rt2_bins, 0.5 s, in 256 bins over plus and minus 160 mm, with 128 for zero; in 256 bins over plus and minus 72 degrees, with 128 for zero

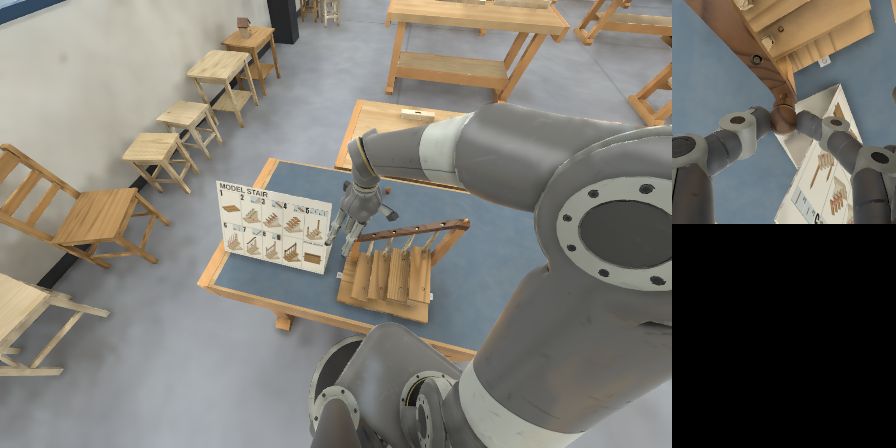R 335 379 261, 0 0 -100, -100 9 0, 18, tips 0 -22 175, 30 96 176, 0 19 177, -30 103 173. Base. Camera -5 200 866, 42 33 -84, 62 -78 0

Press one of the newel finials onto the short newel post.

0 127 128 118 128 128 128 249 128 129 128 128 127 128 128 129 129 128 128 128 128 128 128
